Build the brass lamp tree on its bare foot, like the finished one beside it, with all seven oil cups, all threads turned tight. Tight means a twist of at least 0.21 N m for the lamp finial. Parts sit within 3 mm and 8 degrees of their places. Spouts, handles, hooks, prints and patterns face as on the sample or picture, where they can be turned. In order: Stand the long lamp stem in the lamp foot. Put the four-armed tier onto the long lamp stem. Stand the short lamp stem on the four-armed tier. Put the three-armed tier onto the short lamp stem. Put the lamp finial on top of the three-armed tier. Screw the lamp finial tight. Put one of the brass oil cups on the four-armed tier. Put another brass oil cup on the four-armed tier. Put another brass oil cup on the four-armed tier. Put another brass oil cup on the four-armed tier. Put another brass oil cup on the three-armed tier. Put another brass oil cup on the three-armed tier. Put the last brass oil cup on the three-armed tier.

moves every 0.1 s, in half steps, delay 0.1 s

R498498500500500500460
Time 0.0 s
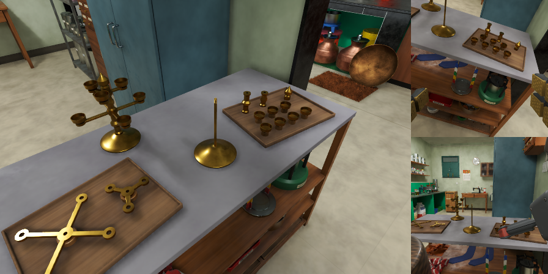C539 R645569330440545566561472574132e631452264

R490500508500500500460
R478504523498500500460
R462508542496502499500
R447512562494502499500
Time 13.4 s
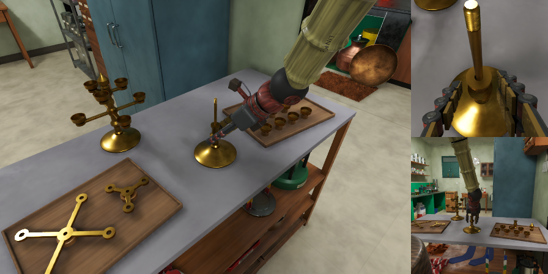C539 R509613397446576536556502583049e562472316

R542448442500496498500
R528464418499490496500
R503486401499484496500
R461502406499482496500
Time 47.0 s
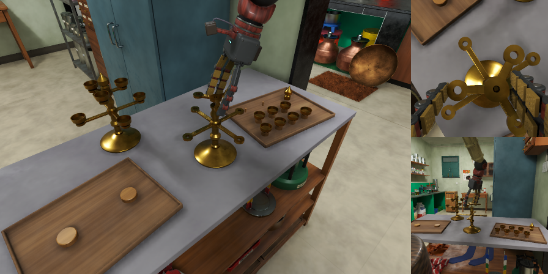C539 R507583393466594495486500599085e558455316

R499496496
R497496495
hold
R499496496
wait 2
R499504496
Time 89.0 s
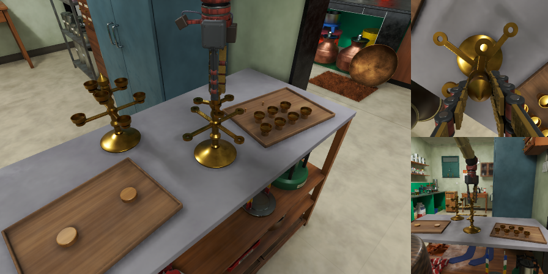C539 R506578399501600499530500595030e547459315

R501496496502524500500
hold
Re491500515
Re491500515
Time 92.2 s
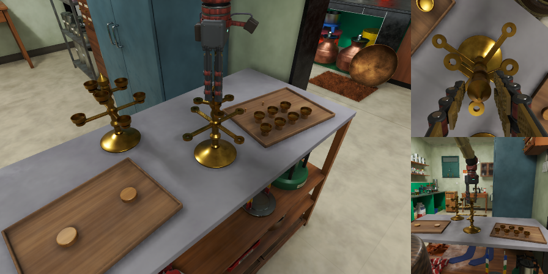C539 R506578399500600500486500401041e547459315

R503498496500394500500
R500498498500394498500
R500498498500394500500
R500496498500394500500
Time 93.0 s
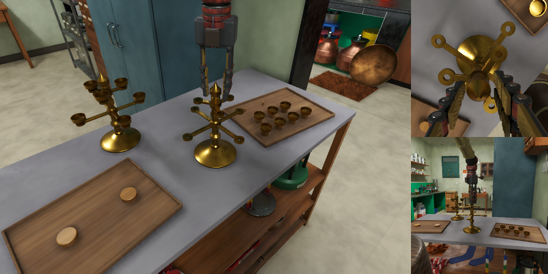C539 R506578399500600500599500483041e548459315

Re491500515
R501498496500500500460
R500498498
hold
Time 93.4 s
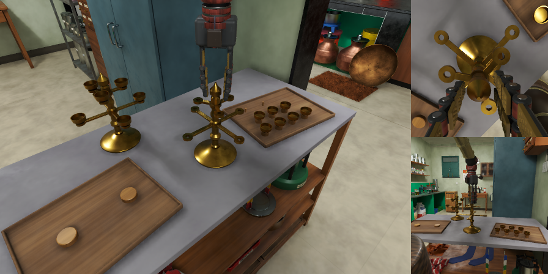C539 R506578399500600500599500485041e547459315

hold
hold
hold
hold
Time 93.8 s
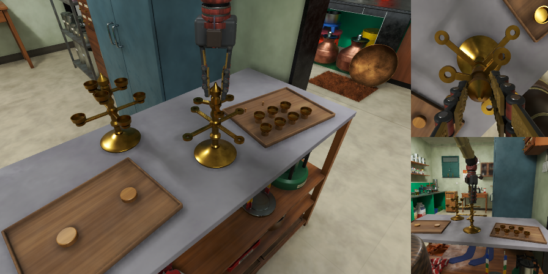C539 R506578399500600500599500485030e547459315

hold
R503496496500508500500
R503496496500544500500
R503496496500584500500
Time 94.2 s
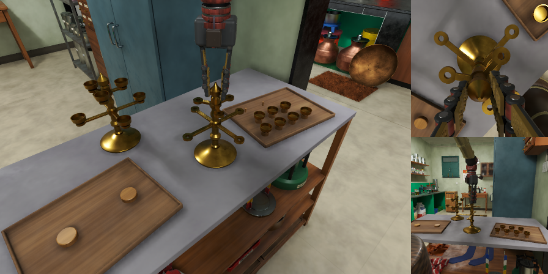C539 R506578399500600500596500472030e548459315

R503496496500602500500
R503496496500606500500
R503496496500608502500
R503496496500608502500
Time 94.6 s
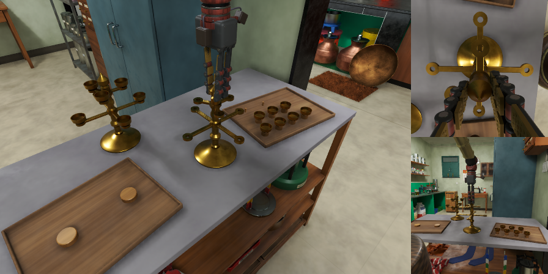C539 R506578399500600500549500413030e548459315

R503496496500608500500
R503496496500608500500
R503496496500608500500
R503496496500608500500
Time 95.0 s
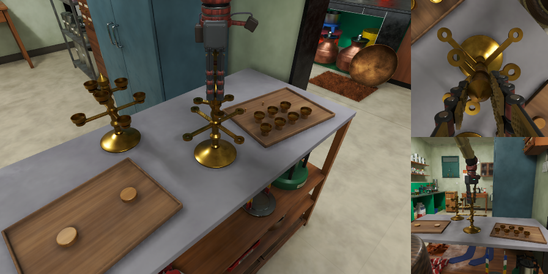C539 R506578399500600500473500404030e548459315

R503496496500606500500
R503496494500606500500
R503496494500608500500
R503496494500608502500
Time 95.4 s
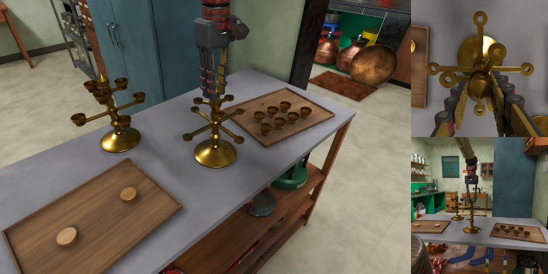C539 R506578399500600500412500452030e547459315

R501496494500608502500
R501496494500608500500
R501496494500608500500
R501496496500608502500
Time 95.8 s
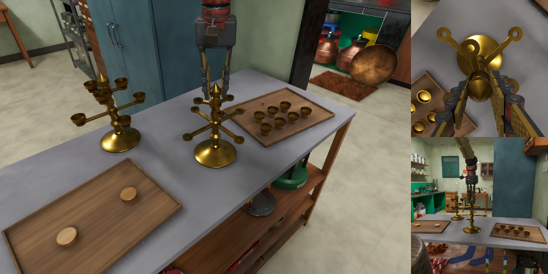C539 R506578399501600500404500529030e547459315

R501496496500608502500
R501496496500606502500
R501496496500606502500
R501496496500608502500
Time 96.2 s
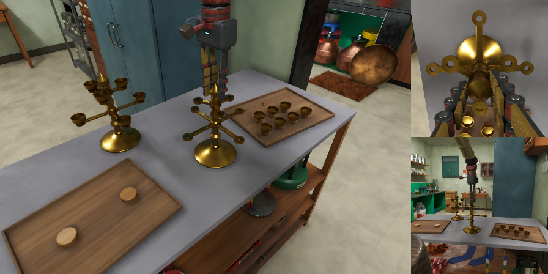C539 R506578399500600500453500588030e547459315

R501496496500608500500
R501496496500606500500
R501496496500606500500
R501496496500598500500
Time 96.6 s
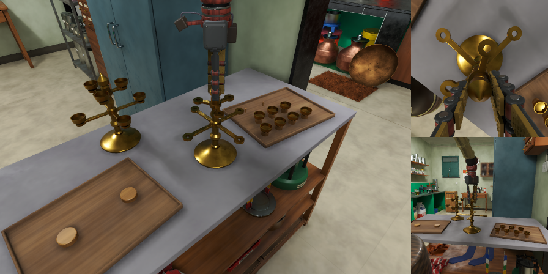C539 R506578399500600499530500595030e547459315

R501496496500562500500
R501496496500524500500
hold
hold
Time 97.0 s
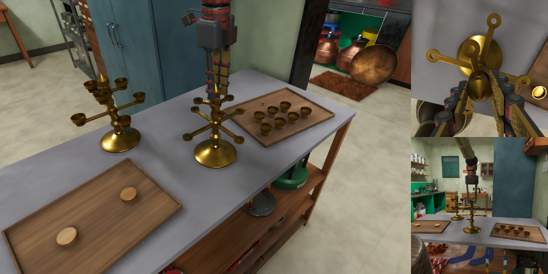C539 R506578399500600499555500583030e547459315

R501496496500498500511
hold
hold
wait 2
R500496498
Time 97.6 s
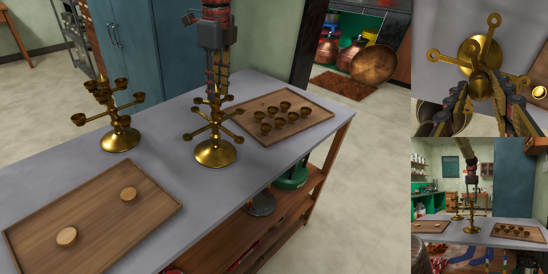C539 R506578398500600499555500584039e547459315

hold
hold
R500496498502494500500
R500496498502456500500
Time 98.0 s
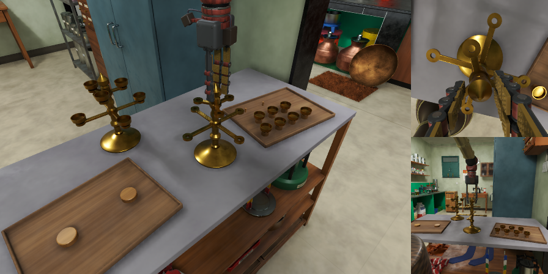C539 R506578399500600499554500584041e547459315

R501496496500416500500
R503498496500398500500
R502498498500394500500
R500496498500394500500
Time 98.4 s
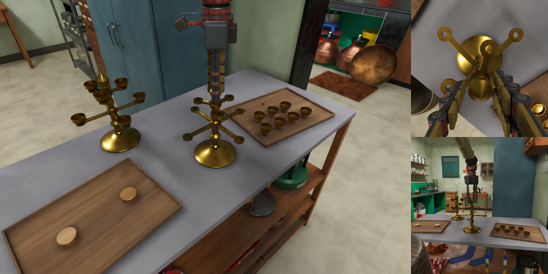C539 R506578399500600500487500599041e548459315

R500496498500394500500
R500496498500394500500
R500496498500394500500
R500496498500394500500
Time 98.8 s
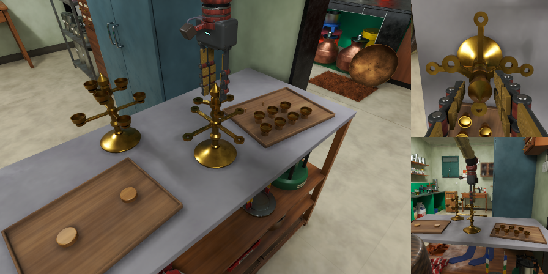C539 R506578399500600500420500560041e548459315

R503498496502394500500
R503496496502394500500
R500496498500394498500
R500496498500394498500
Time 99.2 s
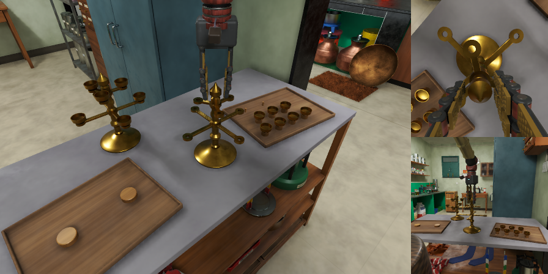C539 R506578399500600500400500496041e548459314

R500498498500394500500
R500496498500394500500
R503496496500394500500
R501498496500394500500
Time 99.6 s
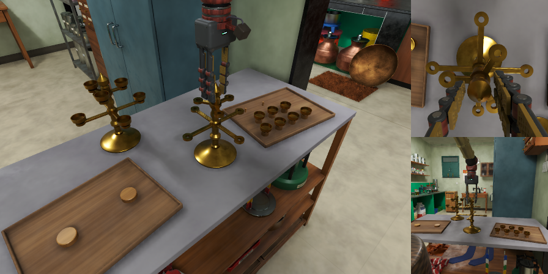C539 R506578399500600500441500420041e548459315

R500498498500394500500
R500496498502394500500
R500496498502394500500
R500496498500394498500
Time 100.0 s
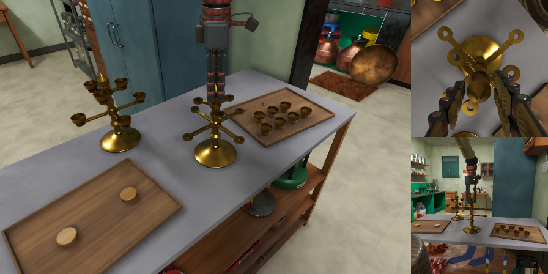C539 R506578399499600500515500401041e548459315

R500496498500396498500
R500496498500396500500
R503496496500394500500
R503496496500394500500
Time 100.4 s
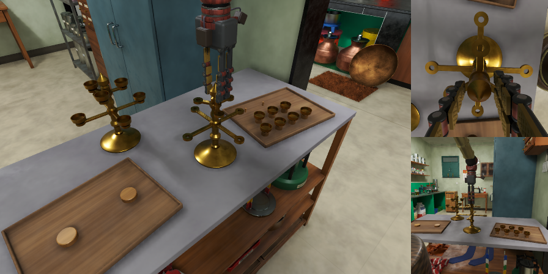C539 R506578399500600500581500441041e548460315

R500496498500400500500
R500498498500438500500
R500498498500478500500
hold
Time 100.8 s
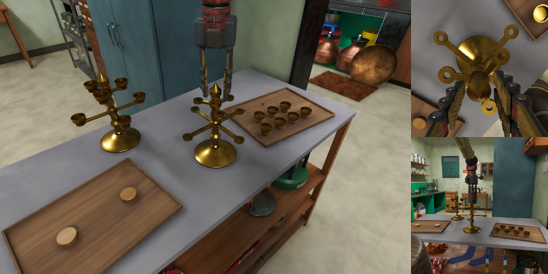C539 R506578399500600499599500485041e547460315

R500496498502500500460
hold
R501496496
hold
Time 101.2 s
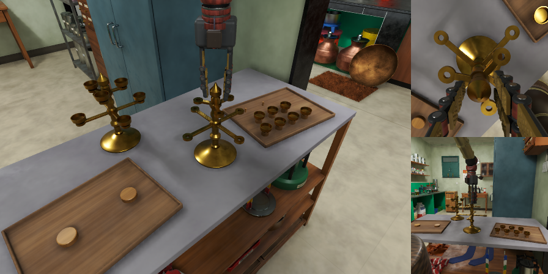C539 R506578399500600500599500485039e548460315

hold
hold
hold
hold
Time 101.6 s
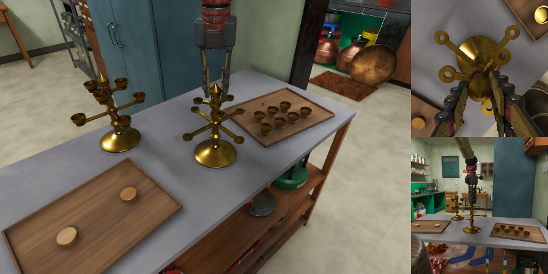C539 R506578399500600500599500485030e548459315

R502496498500508500500
R502496498500544500500
R502496498500582502500
R502496498500600502500
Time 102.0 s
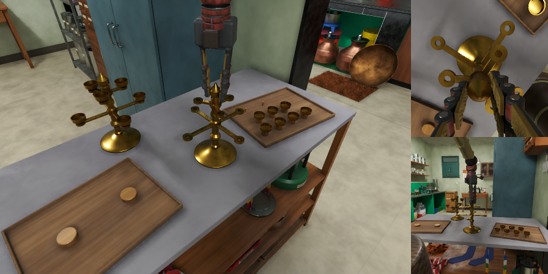C539 R506578399500600500589500455030e548460315

R502496498500604502500
R503496496500604502500
R503496496500604502500
R503496496500604500500
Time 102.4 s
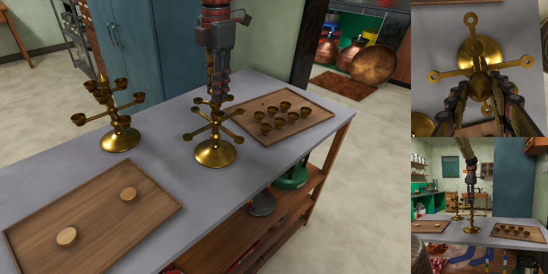C539 R506578399500600500533500406030e548460315

R503496496500604500500
R503496496500606500500
R503496496500606500500
R503496494500604500500
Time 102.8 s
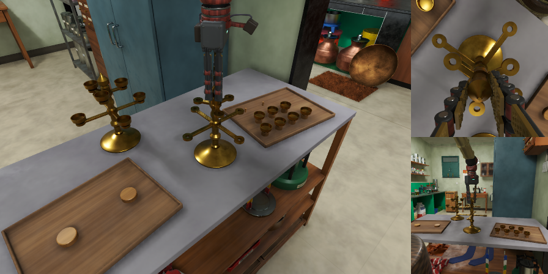C539 R506578399500600500457500410030e548460315

R503496494500604500500
R503496494500604500500
R503496494500604500500
R503496494500606500500
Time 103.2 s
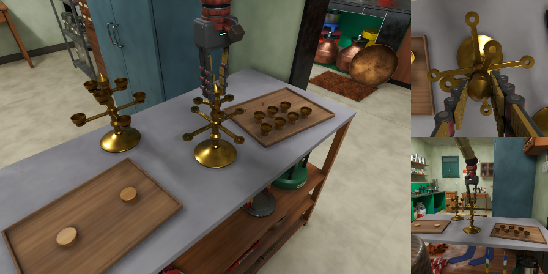C539 R506578399500600500406500465030e548460315

R501496494500606500500
R501496494500604500500
R501496494500604500500
R501496494500604500500
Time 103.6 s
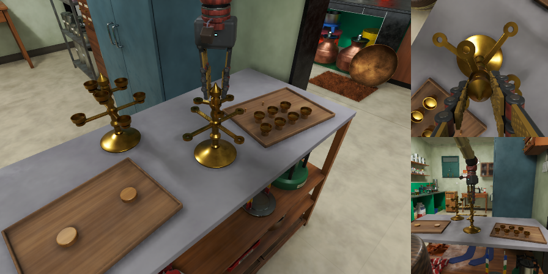C539 R506578399500600500409500541030e548460315

R501496494500604500500
R501496494500604500500
R501496496500606500500
R501496496500606500500
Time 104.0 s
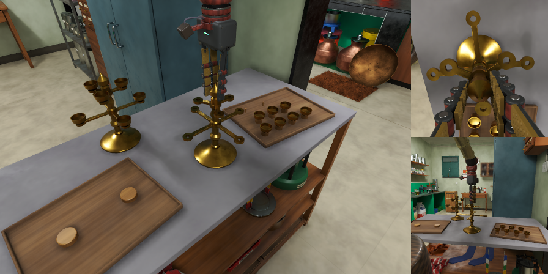C539 R506578399501600500463501593030e548460315

R501496496502604500500
R501496496502604500500
R501496496502598500500
R501496496500568500500
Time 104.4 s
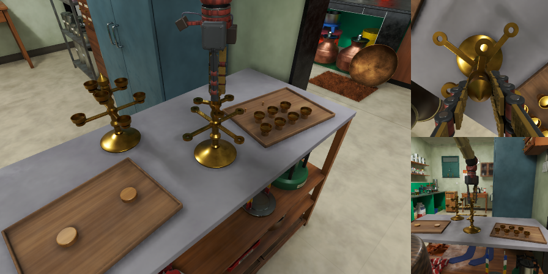C539 R506578399500600500536500593031e548460315

R501496496500536500500
R501496496500520500500
R501496496500516500500
hold
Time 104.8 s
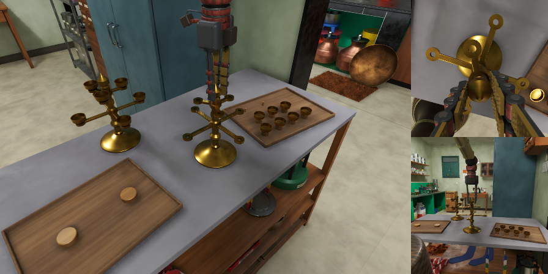C539 R506578399500600500553500584030e548460315

hold
R503496496500502500518
hold
hold
hold
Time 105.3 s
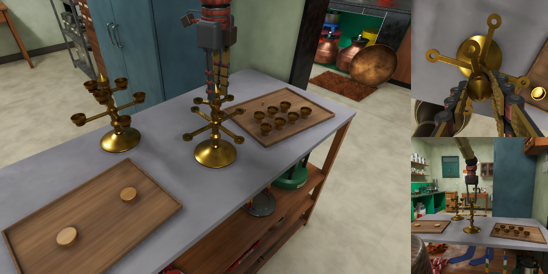C539 R506578399500600500554500584031e548460314

hold
hold
hold
hold
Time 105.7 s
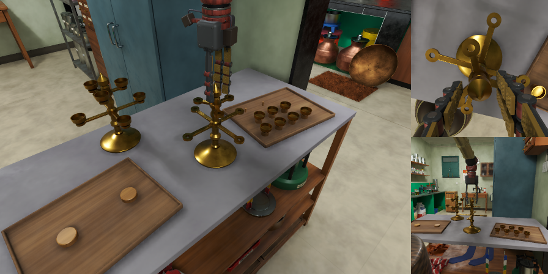C539 R506578399500600500555500584048e548460315

hold
R500478498502502502500
R502458500505504507500
R517436509512508512500
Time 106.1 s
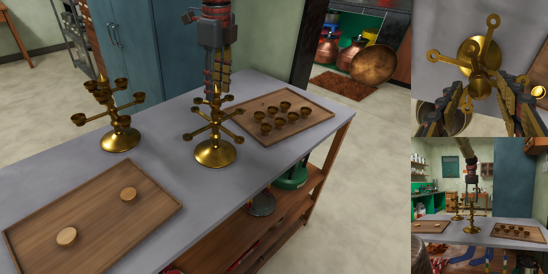C539 R506574399498600501556500583048e549458313

R537434521516512515500
R562458541516512515500
R584494557516512515500
R590518564514512515500
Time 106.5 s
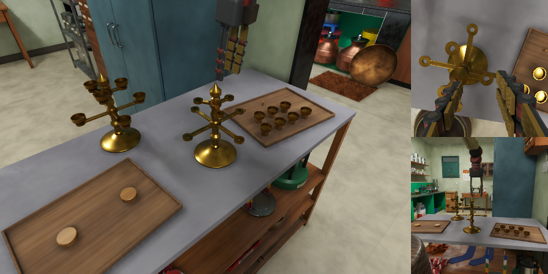C539 R518567407488598514563497577048e559452309

R590518564516512515500
R589522560516512513500
R587526558518512513500
R584536555518512513500
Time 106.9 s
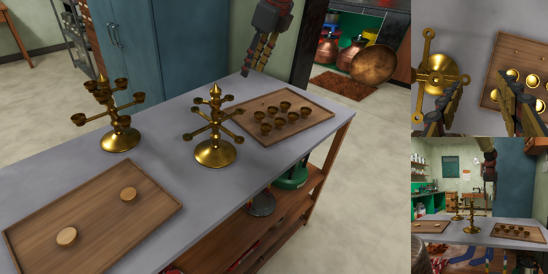C539 R537572421479594526570496571048e569455313

R580546552516512513500
R576556552516512515500
R573564549518512515500
R569570546518512513500
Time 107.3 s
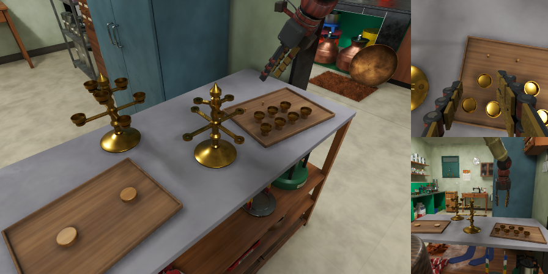C539 R554585433471588538577497564048e578463321

R566572544516512513500
R564572541516512513500
R564574541518512513500
R564570541518510513500e540584539
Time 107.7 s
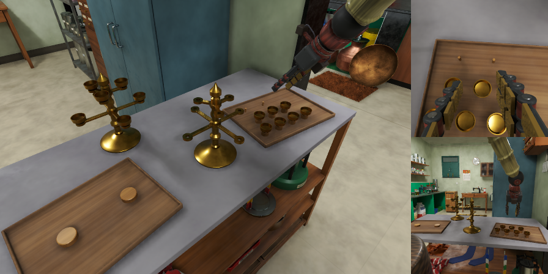C539 R568601444467580550582498557048e586478328

R558566538516510513500
R546550530512508510500
R527534519509506508500
R511510508
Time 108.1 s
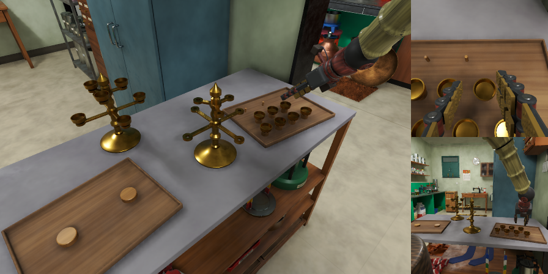C539 R578612450464573558585500553048e592489333

R502502498
hold
hold
R496508499
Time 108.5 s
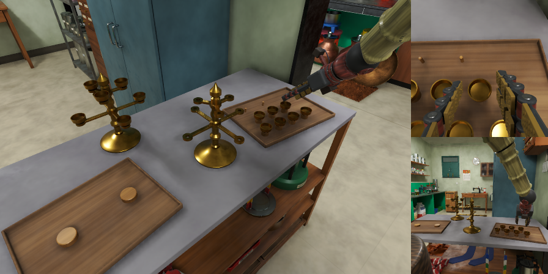C539 R579613451464572559585500552048e594492333

R495520503
R493534505
R492538509
R493534505
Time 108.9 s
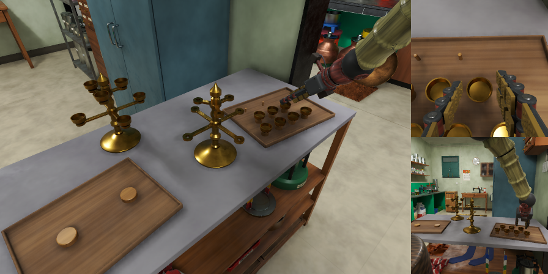C539 R578621453464572559585500552048e593498336

R495522503502500500460
R498510500502500500460
R498504498500502500460
hold
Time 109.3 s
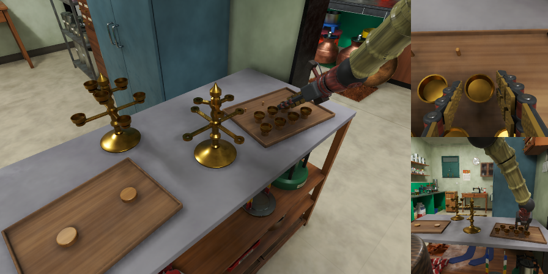C539 R577624454464572559586500552046e593502337

R501496496500500500460
R501496496500500500460
hold
hold
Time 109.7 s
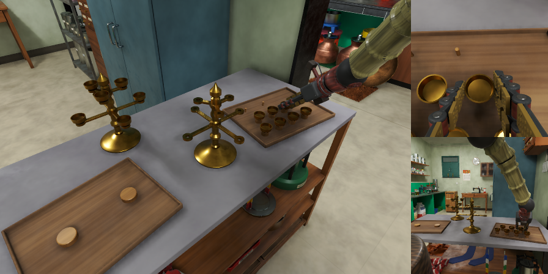C539 R577624454464572559586500552040e593502337

hold
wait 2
R501478496
R497458495500498500500
R477440490500490500500
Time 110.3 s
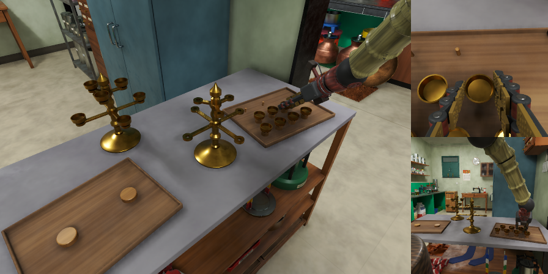C539 R577622454464572559586500552040e593499336

R455438480500480500500
R434448472500470500500
R421464466500464500500
R415472465500460500500
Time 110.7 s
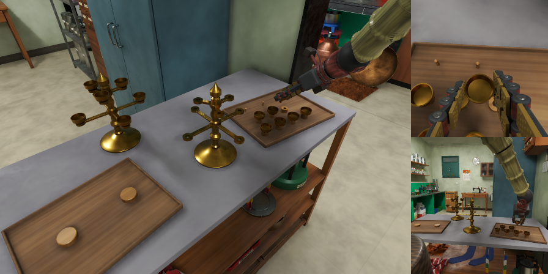C539 R567611449455572553576500565040e589491334

R415472463500460500500
R415468463500460502500
R415468463500460502500
R415470463500460500500
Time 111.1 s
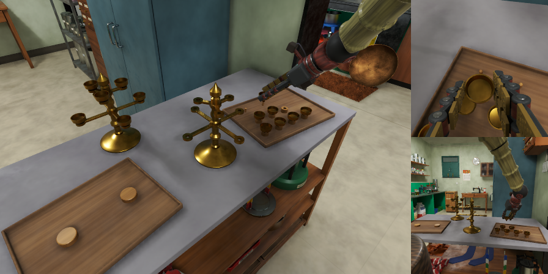C539 R549606442442572538555500584040e585488335

R415470463500460500500
R415470463500460502500
R415468463500462502500
R415470463500462500500
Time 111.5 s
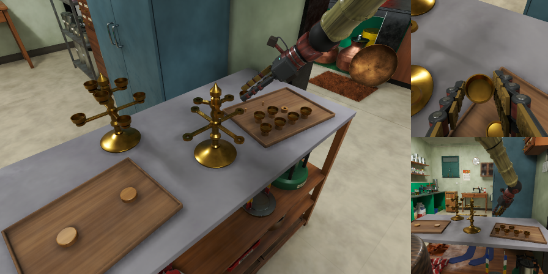C539 R533601436435572522532500595040e580488336

R415470463500460500500
R417470463500460502500
R417468463500462502500
R417470463500462502500
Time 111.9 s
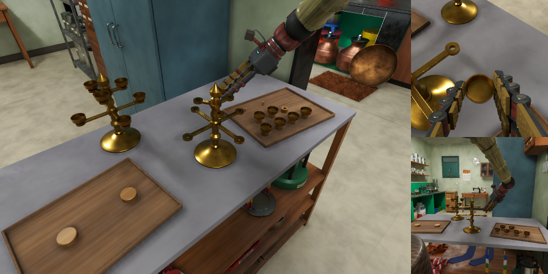C539 R512595428431572500500500600040e570489338

R419472462500462500500
R429480465500464500500
R440492471500466502500
R465510482500472502500
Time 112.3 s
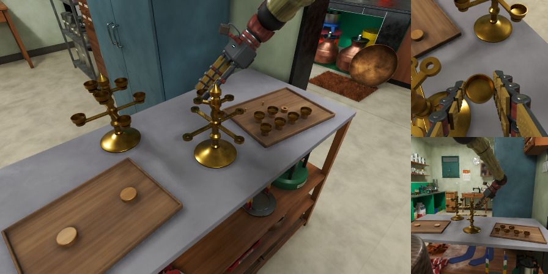C539 R498590421433573483476500597040e562492340

R487520492500482502500
R499512496500492502500
hold
hold
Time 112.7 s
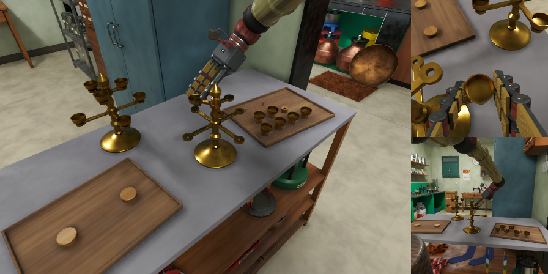C539 R493594419436572473461501592040e559499344

hold
R496506497502500498500
R496514499
R498516498
